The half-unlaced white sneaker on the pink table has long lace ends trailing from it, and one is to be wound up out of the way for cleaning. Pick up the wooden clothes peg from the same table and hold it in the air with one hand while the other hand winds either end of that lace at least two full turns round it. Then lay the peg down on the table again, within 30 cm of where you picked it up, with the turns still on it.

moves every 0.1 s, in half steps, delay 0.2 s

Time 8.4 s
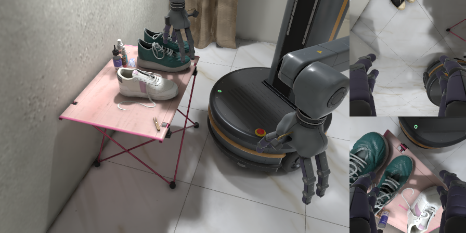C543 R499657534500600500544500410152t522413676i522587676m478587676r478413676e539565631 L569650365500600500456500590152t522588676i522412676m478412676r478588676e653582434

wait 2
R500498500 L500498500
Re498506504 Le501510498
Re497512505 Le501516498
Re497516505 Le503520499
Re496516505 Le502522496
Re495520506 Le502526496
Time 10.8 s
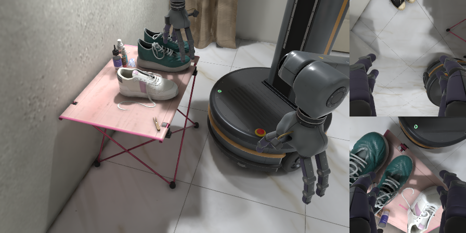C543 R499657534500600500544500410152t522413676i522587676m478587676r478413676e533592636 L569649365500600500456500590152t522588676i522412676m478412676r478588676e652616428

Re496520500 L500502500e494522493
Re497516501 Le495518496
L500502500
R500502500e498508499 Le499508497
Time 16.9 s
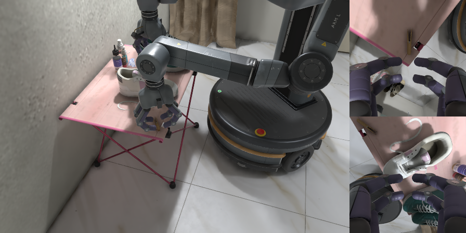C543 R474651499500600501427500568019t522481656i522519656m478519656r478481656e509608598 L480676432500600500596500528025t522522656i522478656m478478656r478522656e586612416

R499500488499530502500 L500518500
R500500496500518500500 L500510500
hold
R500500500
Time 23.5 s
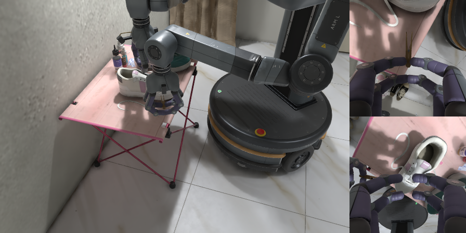C543 R467652487501600501463500593019t522481656i522519656m478519656r478481656e508611585 L485670446499600500599501516006t522513655i522488656m478494654r478507654e589613416

R465520448499536502500e495496445 L507452470498456499500
R468528450499536502500 L508452468498456499500
R470534455499534502500 L508452468500458500500
R474542461499532502500 L507458470501460498500e501490487
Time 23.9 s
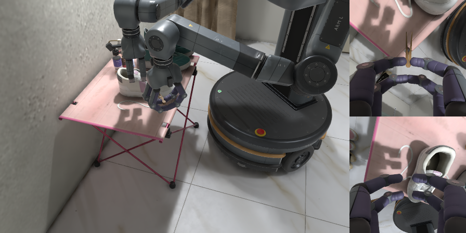C543 R459656476501600501489499599019t522481656i522519656m478519656r478481656e507611572 L487660440499600500588500547006t522513655i522488656m478494654r478507654e591613416

R478548468498530504500 L506462474501464498500e498478475
R482554476498524504500 L505470480498468499500e500474471
R488556483499518502500 L504478486498472499500e501474474
R492554488497510501500 L503488495500482500500e499482482
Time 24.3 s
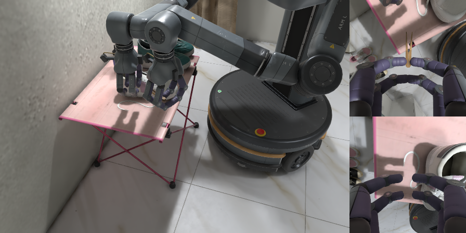C543 R453667468500600501514499599019t522481656i522519656m478519656r478481656e508611559 L489650433500600500569500573006t522513655i522488656m478494654r478507654e592610411

R495548496
R498538499499500502500 L500500500t500486492i500524483
R500526500
R500514500
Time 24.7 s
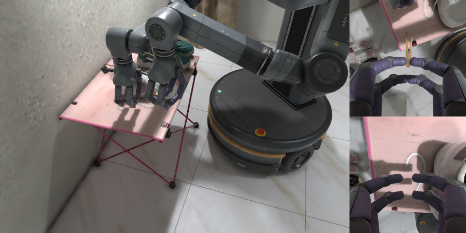C543 R452677466500600500519500598019t522481656i522519656m478519656r478481656e510612557 L489649433500600500563500578006t522513656i522488656m478494654r478507654e592608409

R500506500
hold
hold
R494510499
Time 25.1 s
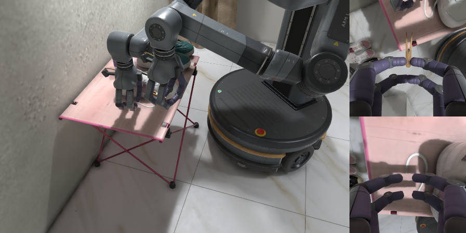C543 R452679466500600500519500598019t522481656i522519656m478519656r478481656e511613557 L489649432500600500563500578006t522513656i522488656m478494654r478507654e592608409

R489522499500498500500
R491528500500496500500
R496528500500496500500
R500526500500496500500
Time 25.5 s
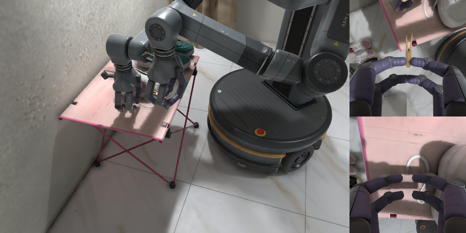C543 R450683466500600500517500598019t522481656i522519656m478519656r478481656e511612555 L489649432500600500563500578006t522513656i522488656m478494654r478507654e592608409

R501522498 Li500525482
R500516500
R499510502
R500506500
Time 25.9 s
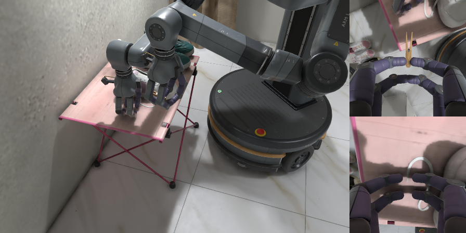C543 R450688466500600500516500599019t522481656i522519656m478519656r478481656e512613554 L489649432500600500563500578006t522513656i522488656m478494654r478507654e592608409

R500502500
hold
hold
hold
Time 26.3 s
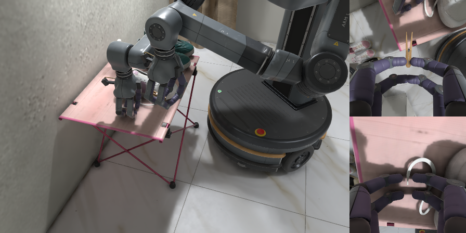C543 R450689466500600500516500599019t522481655i522519656m478519656r478481655e512613554 L489649433500600500563500578006t522513656i522488656m478494654r478507654e592608409

hold
Rt500500501i500500501
Rm500500501
hold
